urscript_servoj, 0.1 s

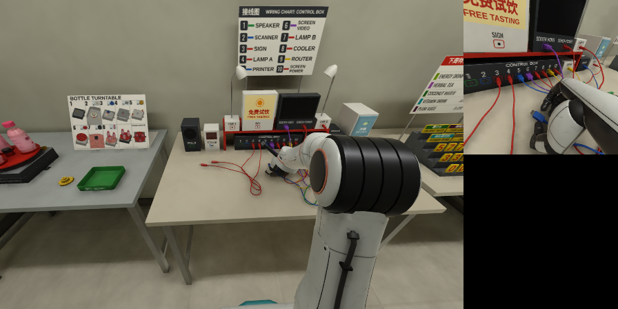R joints 10 17 114 -69 6 108, 726 -95 3, 36 28 -89, 70 -72 6, 15, tips 24 40 154, 25 93 156, 9 62 105, -14 57 93, -30 55 84. Torso joints 341. Base. Head -3 37. Camera 28 151 622, 80 -4 -60, -5 -100 0
servoj([0.1790, 0.2911, 1.9936, -1.2034, 0.1008, 1.8828])
rq_move(226)
set_thumb([0.024, 0.040, 0.154])
set_index([0.025, 0.093, 0.156])
set_middle([0.009, 0.062, 0.105])
set_ring([-0.014, 0.057, 0.093])
set_little([-0.030, 0.055, 0.084])
set_torso([0.341])
set_base([0.000, 0.000, 0.0000])
set_head([-0.0513, 0.6441])

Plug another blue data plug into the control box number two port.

servoj([0.1951, 0.2919, 1.9964, -1.0715, 0.0641, 1.7910])
rq_move(227)
set_thumb([0.024, 0.040, 0.155])
set_index([0.024, 0.093, 0.156])
set_middle([0.009, 0.061, 0.105])
